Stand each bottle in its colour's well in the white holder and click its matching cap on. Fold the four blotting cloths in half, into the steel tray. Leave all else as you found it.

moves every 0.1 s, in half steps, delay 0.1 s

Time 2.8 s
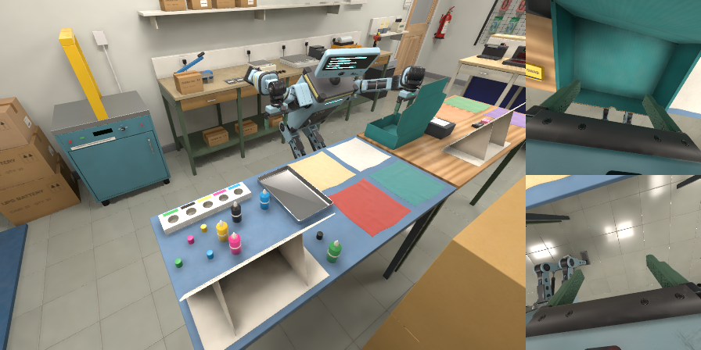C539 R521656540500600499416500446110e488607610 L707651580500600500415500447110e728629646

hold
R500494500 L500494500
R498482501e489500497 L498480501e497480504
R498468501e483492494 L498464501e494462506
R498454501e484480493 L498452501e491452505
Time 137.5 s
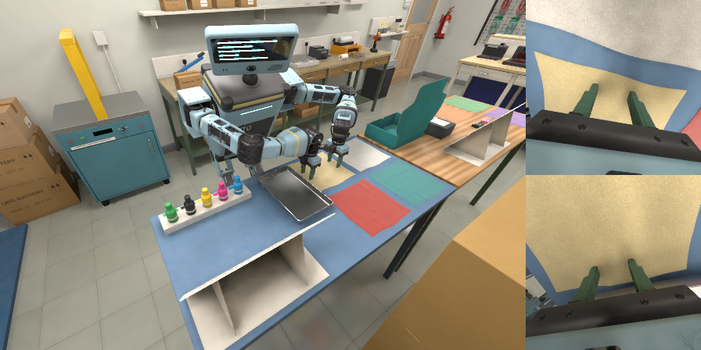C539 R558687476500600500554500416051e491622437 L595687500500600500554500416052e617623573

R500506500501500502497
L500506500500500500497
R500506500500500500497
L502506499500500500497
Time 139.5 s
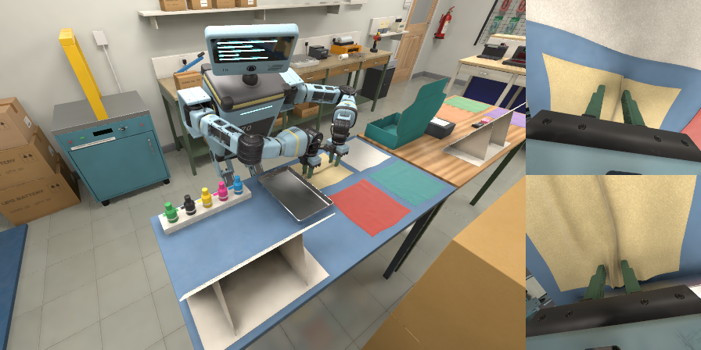C539 R558687476501600500553499415028e491622436 L595687500500600500554500416030e617623573

R499508498501500502497
L500506500500500500497
R498506501500498500497
L501506502500500500497
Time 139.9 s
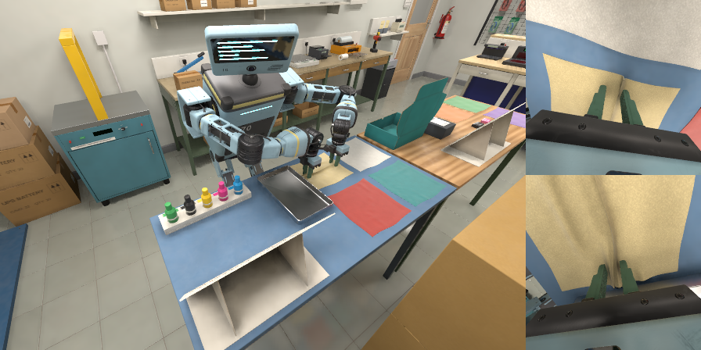C539 R558687476500600500553500415023e491623436 L595687500500600500554500416026e617623573

R498506501501500502497
L500506500500500500497
R500508500501500502497
L502506499500500500497
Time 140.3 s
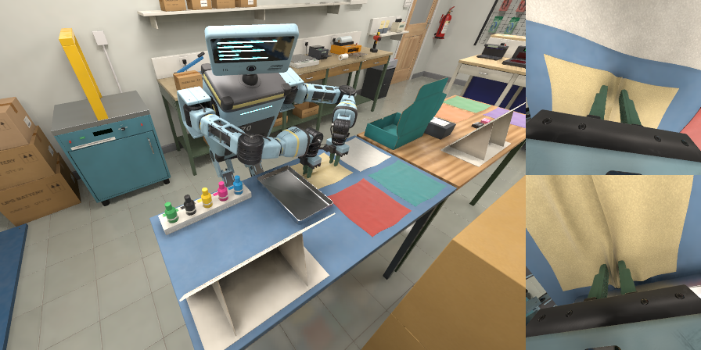C539 R558687476500600500554500416019e491623436 L595687500500600500554500416022e617623573

R500506500500500500497
L502506499500500500497
R500506500501500502497
L501506502500500500497
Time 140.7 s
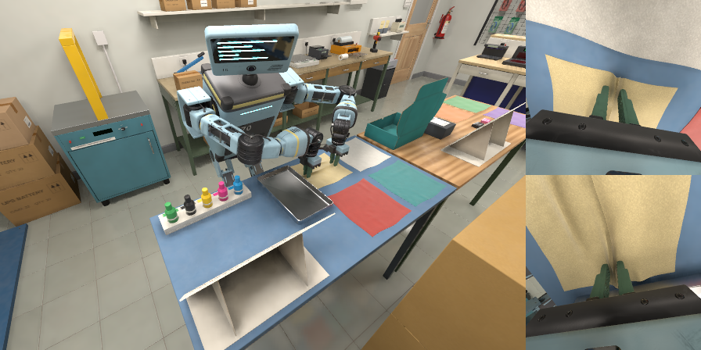C539 R558687476501600500554500416014e491623436 L595687500500600500554500416018e617624573

R500506500500500500497
L502506499500500500497
R498506501501500502497
L501506502500500500497
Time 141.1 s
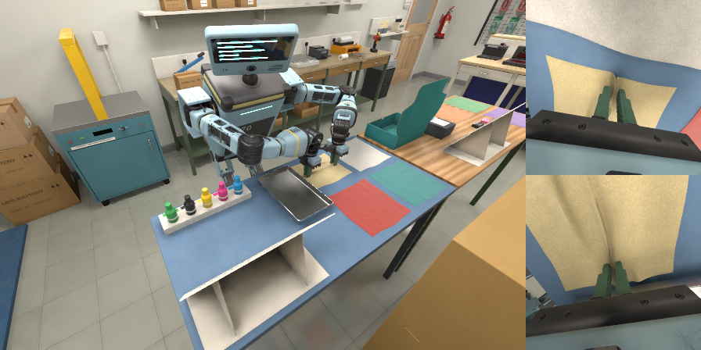C539 R558687476501600500554500416008e491623436 L595687500500600500553500416013e617624573

hold
L501506502500500500497
hold
L502506499500500500497
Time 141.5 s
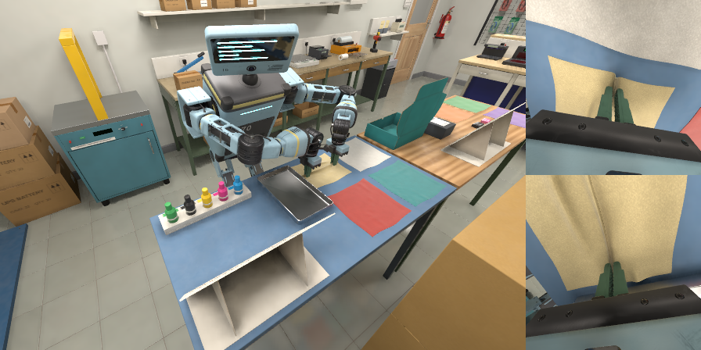C539 R558687476500600500554500416003e491623436 L595687500500600500553499415007e617623573

hold
R499508498
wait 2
R500506500 L503508501501498502507
hold
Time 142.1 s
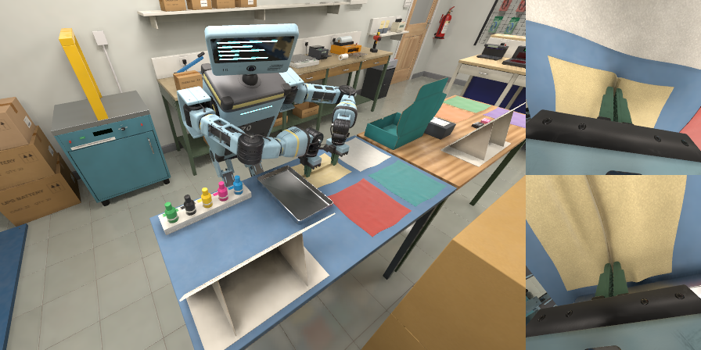C539 R558687476500600500554500416003e491623436 L595687500500600499553499415003e617624573

L501506502500500500500
hold
hold
hold
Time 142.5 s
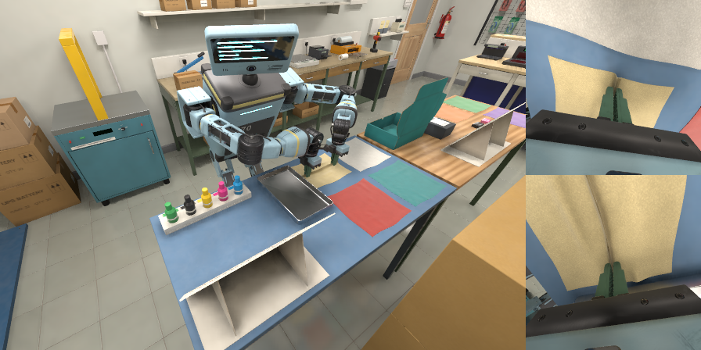C539 R558687476500600500554500416003e491623437 L595687500500600499554500416003e617623574

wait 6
L503508501
hold
hold
hold
R499506498500500500497 L501506502502500499504
hold
hold
R500506500498500501504
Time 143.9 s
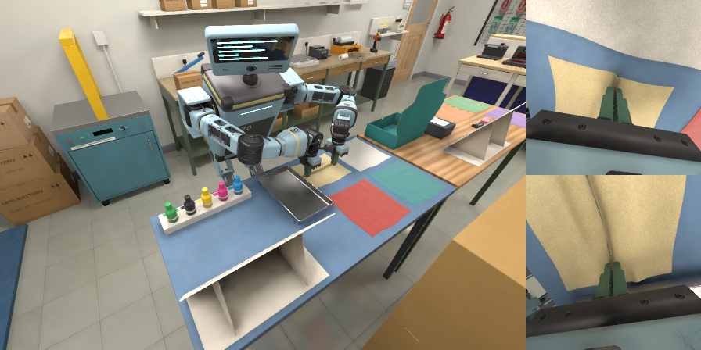C539 R558687476501600500554500416003e491623436 L595687500500600500554500416003e617624573

hold
hold
R499496498501500502500 L503498501
R499486498 L501486502
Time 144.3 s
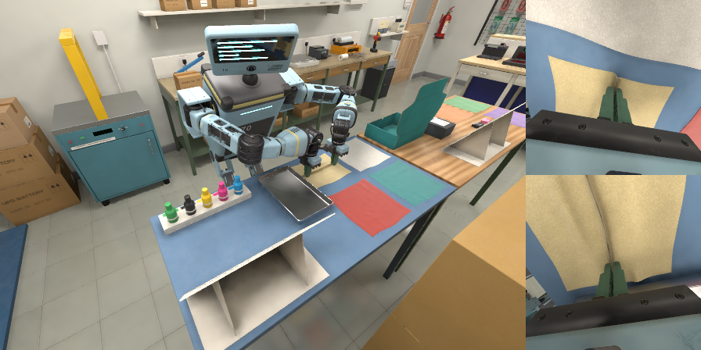C539 R558687476500600500554499416003e491623437 L595687500500600500554500416003e617624573

R500472500 L500472500
R498462501 L500462500
R500458500 L500458500
R502458499 L500458500
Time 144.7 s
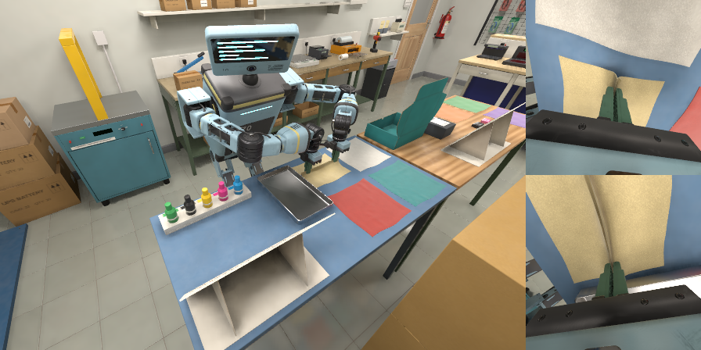C539 R558680476500600500554500416003e491620436 L595681500500600500554500416003e617622574

R500460500 L500460500
R500460500 L500458500
R500460500e500472500 L500458500
R500458500 L500460500
